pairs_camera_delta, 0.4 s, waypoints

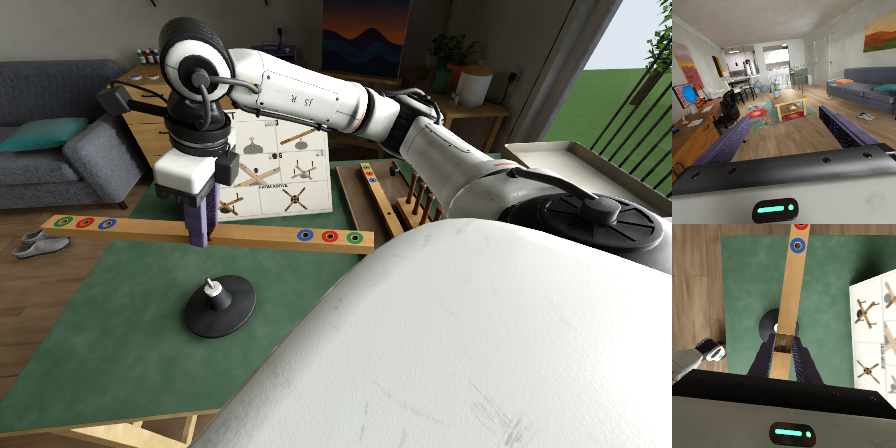R -219 10 440, -30 67 68, 8 -69 72, 32. L -321 566 -371, -98 -7 17, 17 -68 71, 128. Base. Head -55 44. Camera 538, 0 -72 -69

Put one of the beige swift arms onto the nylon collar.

R: position x=-32 y=+67 z=+49 rotation rx=+0.3 ry=-16.6 rz=-15.5 grip=-32 | L: position x=+0 y=+0 z=+0 | base forward=+0 left=+0 turn_left=+0.0 | head pan=+0.1 tilt=+0.0
